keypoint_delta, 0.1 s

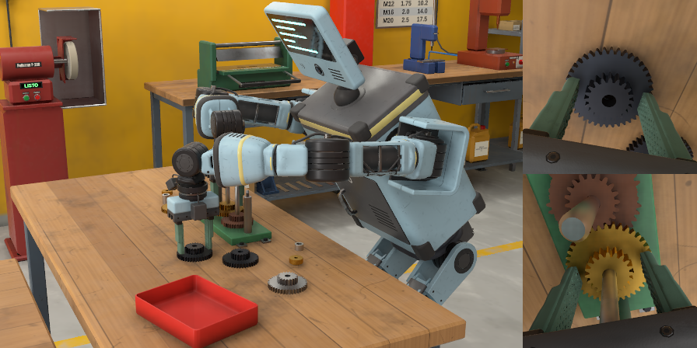R -90 582 1805, 0 100 -1, -90 0 -44, 58. L -158 619 1596, 1 100 0, 90 -1 44, 58. Base. Camera 643, 0 27 96, 100 0 0

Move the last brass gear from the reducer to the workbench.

R500500500466499483534500517 L500500500500500500500500500
